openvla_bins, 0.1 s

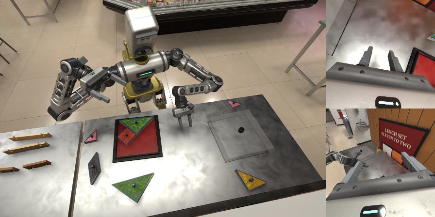R -190 -70 637, 88 48 -4, -37 62 -69, 110. L 133 102 916, 23 93 27, -94 29 -19, 44. Base. Camera 1782, -1 -58 -81

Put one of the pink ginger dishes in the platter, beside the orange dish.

128 128 128 128 128 128 255 144 126 129 127 121 117 102 128 128 128
